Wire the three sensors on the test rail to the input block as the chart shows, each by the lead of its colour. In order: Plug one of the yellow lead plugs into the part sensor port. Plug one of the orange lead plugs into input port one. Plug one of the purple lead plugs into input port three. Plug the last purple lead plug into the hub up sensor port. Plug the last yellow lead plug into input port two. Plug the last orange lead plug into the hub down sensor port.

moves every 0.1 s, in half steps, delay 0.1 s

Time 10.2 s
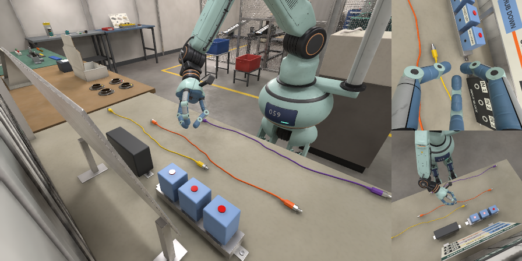C533 R494583378503557418405476480022t500480646i516509646m484509646e544479443

R498540488493460503500
R498536490491458505500
R498532490491458505500
R498528490493460505500
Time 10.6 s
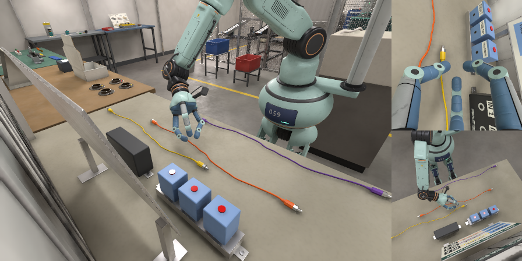C533 R494591375527553419416471453025t500480646i518510646m483510646e534493441

R498524490494462507500
R497518493493460509500
R498516494495460510500
R498512494497464510500
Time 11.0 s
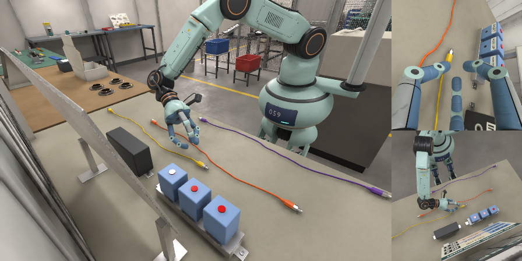C533 R495596374549552430438463430025t500480646i518510646m482510646e528506438

R499508496497468510500
R499506496499472509500
R499504496498476507500
R499502498500480504500
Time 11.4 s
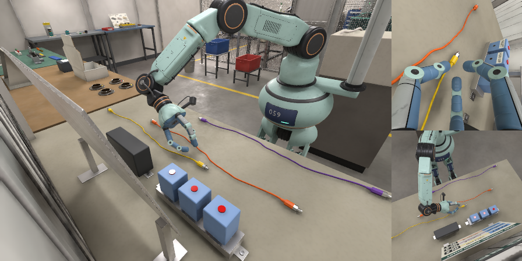C533 R494597373559555440456459420025t500480646i518510646m482510646e526514435

R499500498500484504500
R501500497500490504500
R502500499501494502500
R500500500
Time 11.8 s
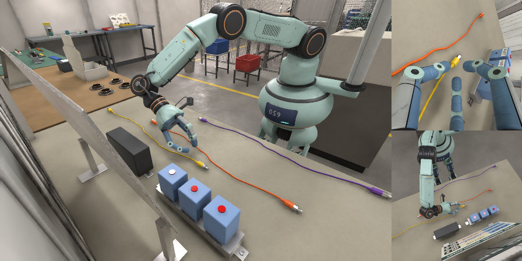C533 R495597373562556445463459417025t500480646i518510646m482510646e526517434

hold
hold
hold
R504504494
R508510486
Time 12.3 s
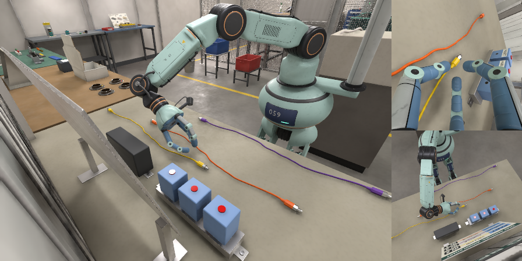C533 R495598373562556445463459417025t500480646i518510646m482510646e526517434

R514518475
R517522468498500501500
R519526467
R518526469
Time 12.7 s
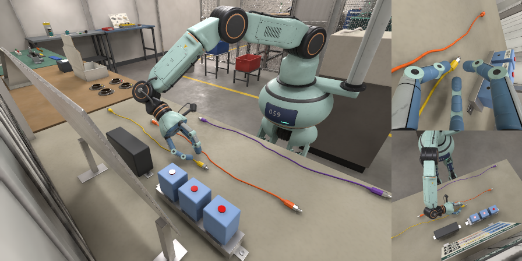C533 R499602367562556445463458417025t500480646i518510646m482510646e527520430

R515526477
R509522486
R506516493
R503514497t500504500i496498500m504498500
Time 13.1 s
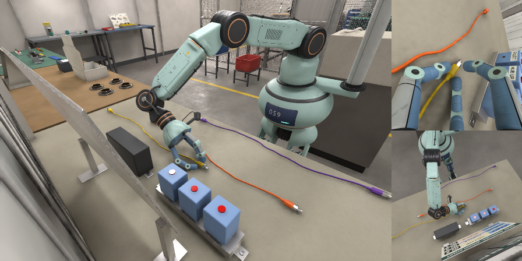C533 R501606363562556444463458417023t500482645i518510646m484511646e527522428

Rt500502501
R501512497t500501502i496498500
Rt500497501i498499499m500497499
R501512497t500499500i495497497m504494497
